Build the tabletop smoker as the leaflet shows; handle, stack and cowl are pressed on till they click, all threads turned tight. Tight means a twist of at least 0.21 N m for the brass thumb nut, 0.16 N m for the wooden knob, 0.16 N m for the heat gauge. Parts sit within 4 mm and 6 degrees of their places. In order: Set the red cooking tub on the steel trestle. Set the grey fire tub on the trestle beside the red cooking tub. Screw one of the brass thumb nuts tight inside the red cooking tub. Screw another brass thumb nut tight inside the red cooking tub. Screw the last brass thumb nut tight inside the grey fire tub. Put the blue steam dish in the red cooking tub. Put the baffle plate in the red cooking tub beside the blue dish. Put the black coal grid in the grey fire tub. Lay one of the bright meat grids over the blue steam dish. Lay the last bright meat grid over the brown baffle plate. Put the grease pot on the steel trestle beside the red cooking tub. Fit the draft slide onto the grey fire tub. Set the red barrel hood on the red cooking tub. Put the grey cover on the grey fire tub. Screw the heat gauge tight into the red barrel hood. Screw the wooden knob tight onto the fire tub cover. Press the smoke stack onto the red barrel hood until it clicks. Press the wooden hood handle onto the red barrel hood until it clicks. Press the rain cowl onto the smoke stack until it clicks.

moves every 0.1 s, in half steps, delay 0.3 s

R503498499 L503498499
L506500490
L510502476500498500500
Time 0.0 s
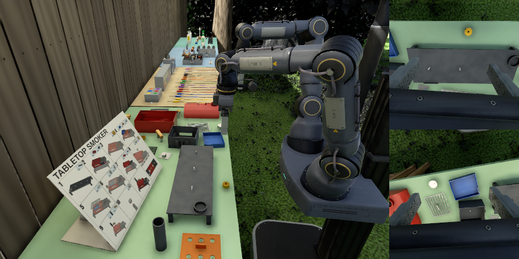C528 R555593528500600500486500401110e633533538 L529606449500600500486500401110e588534399

L521506449500492500500
L532510422500490500500
L538514400500488500500
L544516386500486500500
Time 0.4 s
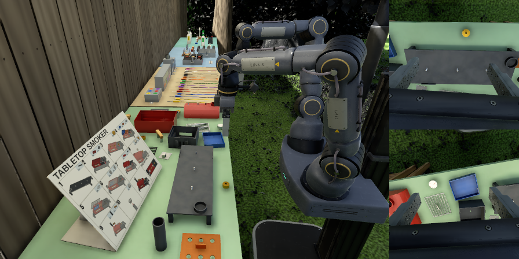C528 R555592529500600500486500401110e633533538 L531606446500600500487500401110e589534398

L546516383500486500500
L548516382500486500500
L545516387500486500500
L545516385498484499500
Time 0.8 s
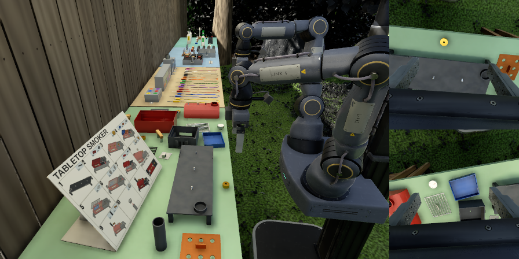C528 R555592528500600500486500401110e633533538 L539610424500600500497500400110e602533387

L546516383498484499500
L546516383498486499500
L545514387499486502500
L542512397499486502500
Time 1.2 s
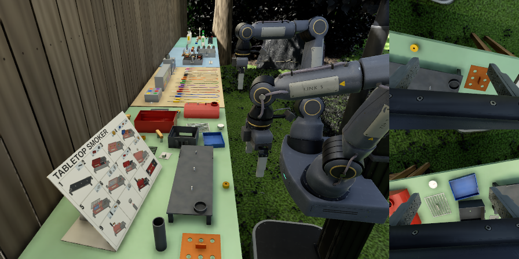C528 R555592528500600500486500401110e633533538 L549614396500600500509500400110e623534378

L533510420498490499500
L520508447498494499500
L510504471
L504500489
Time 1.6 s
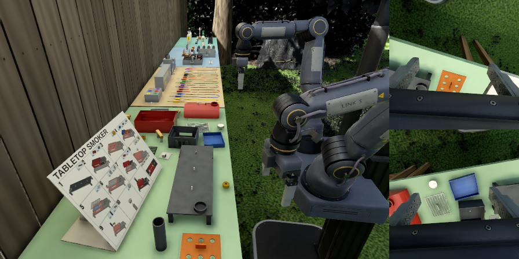C528 R555592528500600500486500401110e633533538 L557617376500600501518501402110e632535378

hold
L502498501
hold
hold
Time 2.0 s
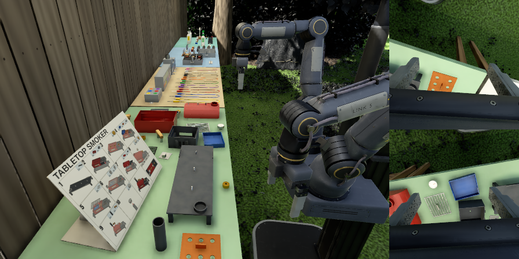C528 R555592528500600500486500401110e633533538 L559618370500600500520500402110e633535378

hold
L502498501
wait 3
R502494501 L502494501
R502482501e500482500 L502482501e499484497
R501466498e500464500 L502466501e499466497
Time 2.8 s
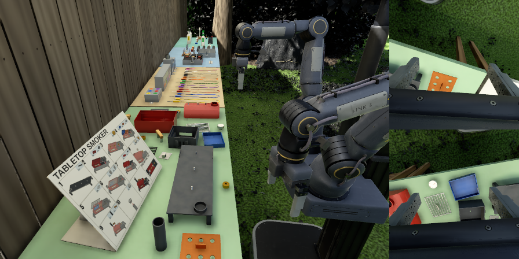C528 R555592528500600500486500401110e633533538 L559617370500600500520500402110e634535378

R501454498e500456500 L503452499e501456498
R503446499e500456500 L503444499e503458499
R502448501e500458500 L502448501e503458499
R502456501e500458500 L502456501e500458500
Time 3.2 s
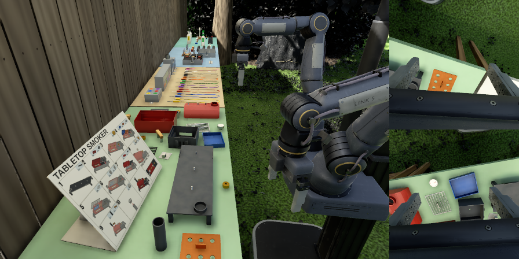C528 R555587528500600500486500401110e633530538 L559612370500600500520500402110e634532378

R502462501e500458500 L502462501e497458501
R502462501e500458500 L502462501e497458501
R503466499e500458500 L502468501e496456500
R503484499e500474500 L503484499e496472500
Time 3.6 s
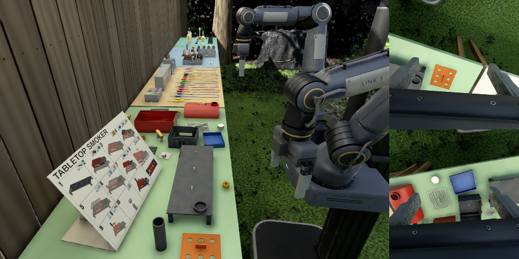C528 R555577528500600500486500401110e633520538 L559602370500600500520500402110e634523378

hold
hold
hold
hold
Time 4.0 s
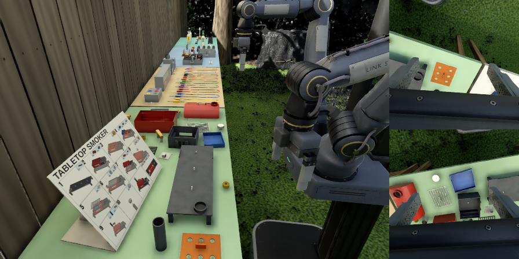C528 R555572528500600500486500401110e633512538 L559597370500600500520500402110e634514378

hold
R502498501 B504499507
B511497521
B521495537
B529494550
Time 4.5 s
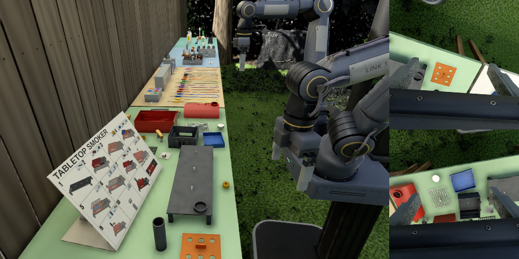C528 R555572528500600500486500401110e633512538 L559597370500600500520500402110e634515378

B535493561
B536492566
B537492567
B534493562
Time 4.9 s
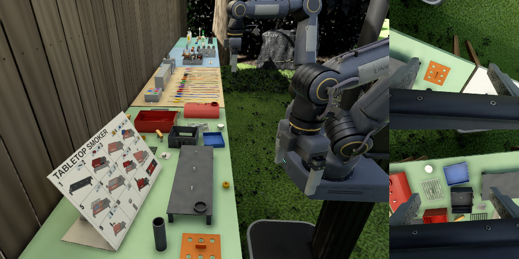C528 R537572521500600500498500400110e609512540 L561596364500600500532500405110e634515382

B529494552
B522495540
B513497524
hold
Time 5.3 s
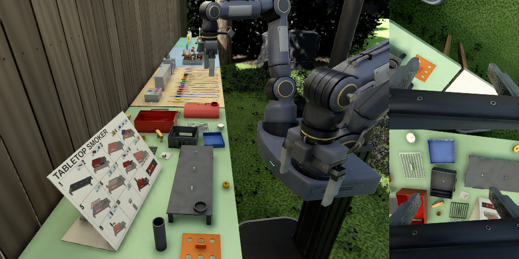C528 R514572507500600500515500401110e586512539 L565597357500600500548500412110e634515386

hold
hold
hold
hold
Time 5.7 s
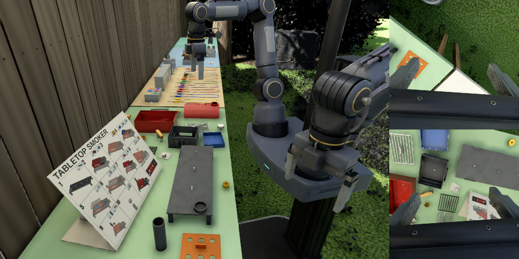C528 R505572498500600500523500403110e574512536 L567597353500600500555500416110e634515388

hold
L502498501
hold
hold
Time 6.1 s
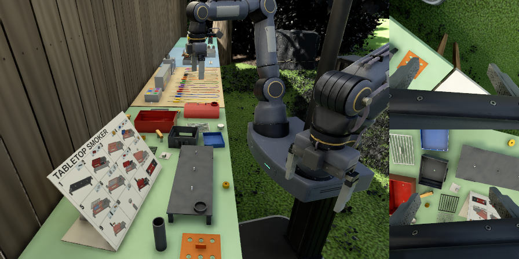C528 R505572498500600500523500403110e573512536 L567597353500600500555500416110e634515387

R492510509500502500460
R479526520500504500460
R457550537500506500460
R440568551500508500460
R429580561500510500460
R423586564499510502460
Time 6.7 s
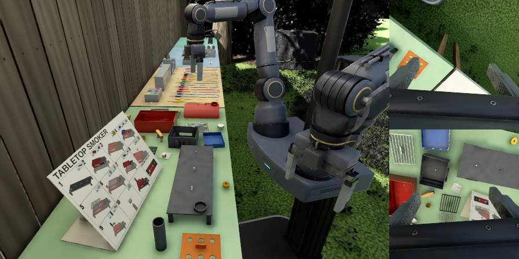C528 R501576501500600500521500402099e570513536 L567596353500600500555500416110e633515387

R425586565499510502464
R424588566502510501500
R422586565502510501500
R422586565501510503500
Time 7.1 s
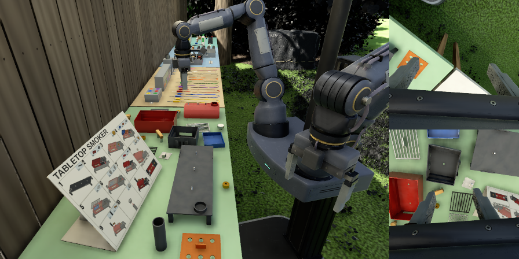C528 R488591512501600500515500401051e560515536 L567596353500600500555500416110e634515387

R425586565501510503500
R426586563499512502500
R424586562499512502500
R421586563501510503500
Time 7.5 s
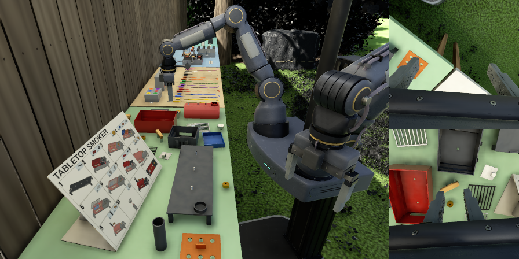C528 R470611527501600500507500400030e543523537 L567596353500600500555500416110e634515387

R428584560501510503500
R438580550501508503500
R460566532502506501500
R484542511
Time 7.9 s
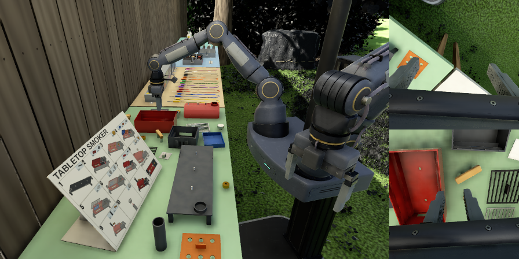C528 R454630541501600500499500400030e525539539 L567596353500600500555500416110e634515388

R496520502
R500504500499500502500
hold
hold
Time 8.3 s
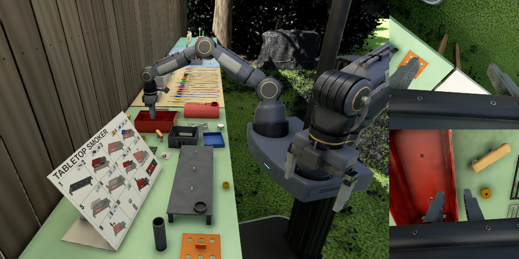C528 R445645548501600500495500400030e516554541 L567596353500600500555500416110e634515388

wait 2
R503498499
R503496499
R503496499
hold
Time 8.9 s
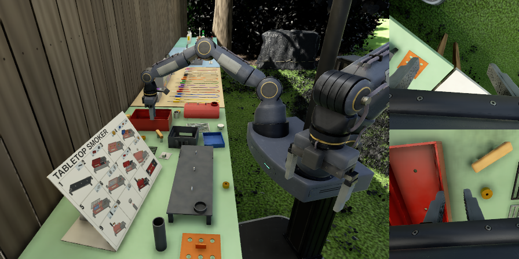C528 R445645548500600500495500400030e516554541 L567596353500600500555500416110e634515388

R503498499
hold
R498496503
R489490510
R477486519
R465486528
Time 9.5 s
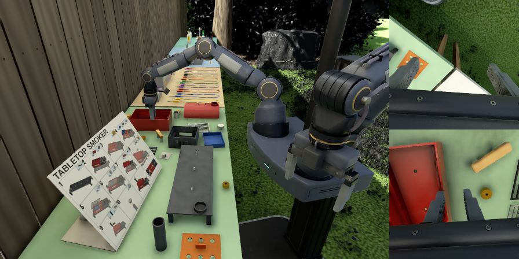C528 R445645548500600500495500400030e516553541 L567596353500600500555500416110e634515388

R469498526
R482512515
R494514506
R500508500
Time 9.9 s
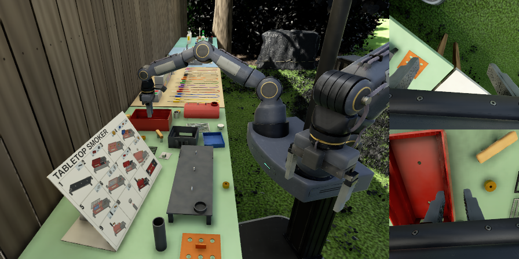C528 R440642552500600500495500400030e513559541 L567596353500600500555500416110e634515388

hold
hold
hold
R503510499
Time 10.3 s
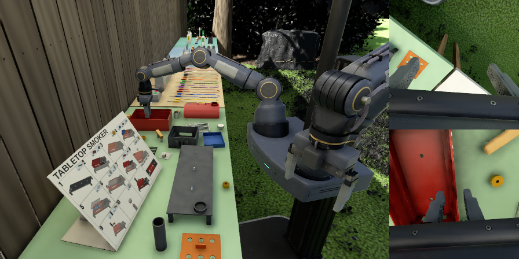C528 R437645554500600500495500400030e511564541 L567596353500600500555500416110e634515388

R503522499500498500500
R503532499
R502538501
R503540502
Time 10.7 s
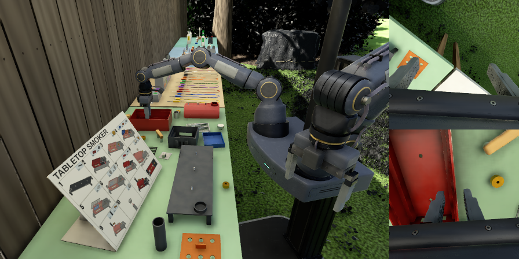C528 R437647554500600500495500400030e511564541 L567596353500600500555500416110e634515388

R502536501
R503532499
R503524499
R503514499
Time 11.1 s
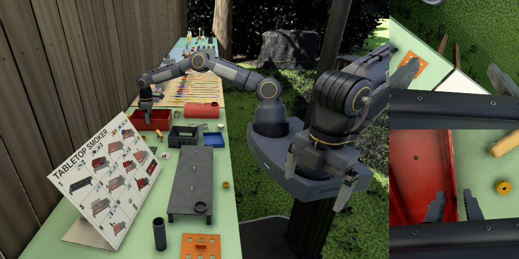C528 R437655554500600500496500400030e510568541 L567596353500600500555500416110e634515388

hold
hold
R503498499500500500470
hold
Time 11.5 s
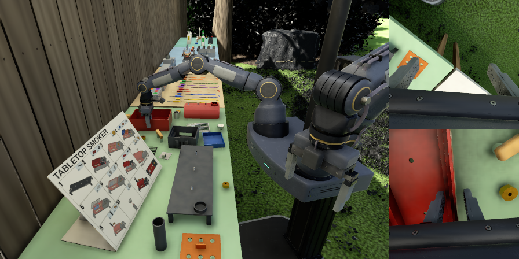C528 R437660554500600500496500400030e509571541 L567596353500600500555500416110e634515388

hold
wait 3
R500496500
R500486500
R500472500
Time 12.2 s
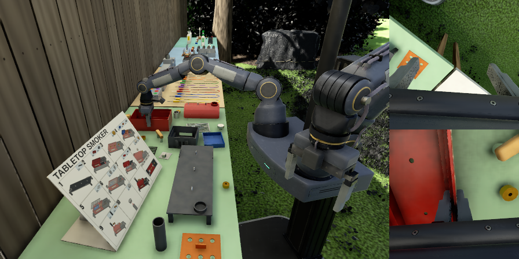C528 R437660554500600500495500400008e509571541 L567596353500600500555500416110e634515388

R502450501502500501500
R502436501
R503438499
R502454501
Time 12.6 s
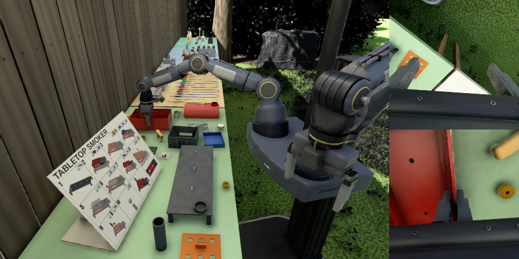C528 R437658554501600498495498400008e509571541 L567596353500600500555500416110e634515388

R502474501504500500500
hold
hold
hold
